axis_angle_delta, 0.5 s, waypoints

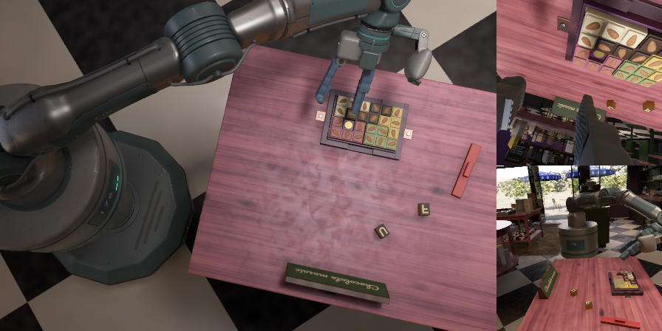R 625 319 122, 4 -75 -66, 100 7 -1, 60. Base. Camera 513 -49 1272, -5 16 -99, 96 28 -1

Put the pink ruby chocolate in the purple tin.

done
